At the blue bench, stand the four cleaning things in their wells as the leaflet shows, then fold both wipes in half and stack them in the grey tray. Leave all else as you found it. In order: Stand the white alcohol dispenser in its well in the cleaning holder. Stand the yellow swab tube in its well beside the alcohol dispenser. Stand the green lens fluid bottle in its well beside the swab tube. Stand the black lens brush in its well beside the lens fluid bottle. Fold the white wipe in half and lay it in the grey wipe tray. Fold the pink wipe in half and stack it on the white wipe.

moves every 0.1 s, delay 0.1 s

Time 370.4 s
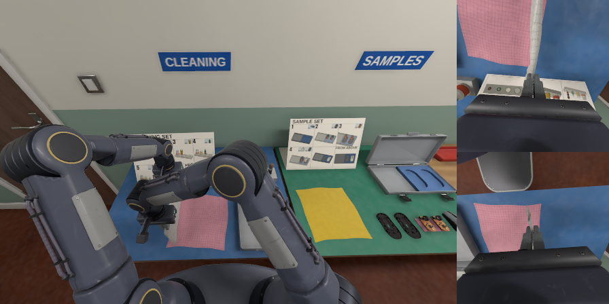C545 R441664312500600500400500494003e504561299 L438664359500600500400500494002e420555302

B498475500
hold
hold
hold
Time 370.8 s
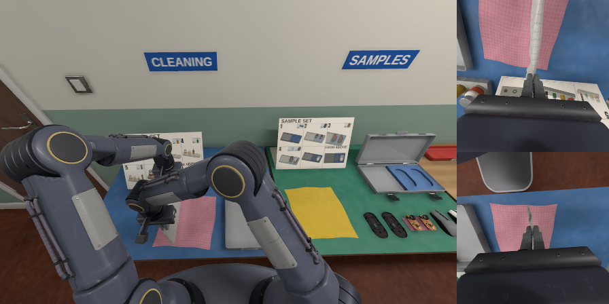C545 R440664312500600500400500494003e503561299 L437664359500600500400500493002e419555302

hold
hold
hold
hold
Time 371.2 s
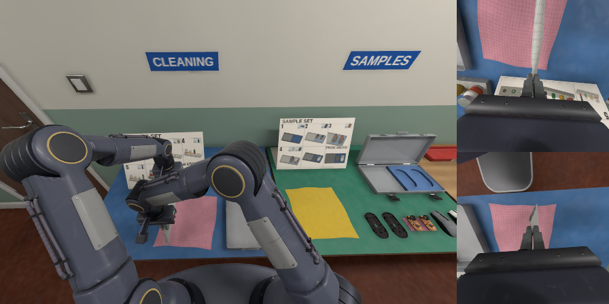C545 R441664312500600500400500494003e504561299 L437664360500600500400500493002e420555302

hold
hold
hold
hold
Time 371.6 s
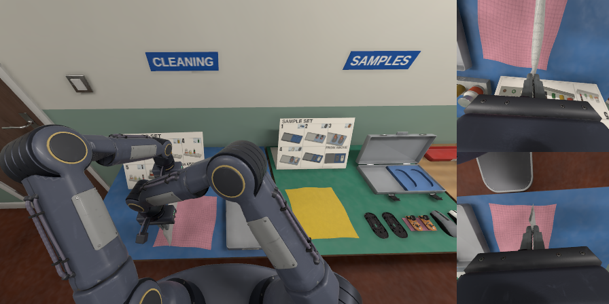C545 R441664312500600500400500494003e504561299 L437664359500600500400500493002e420555302

hold
hold
hold
hold
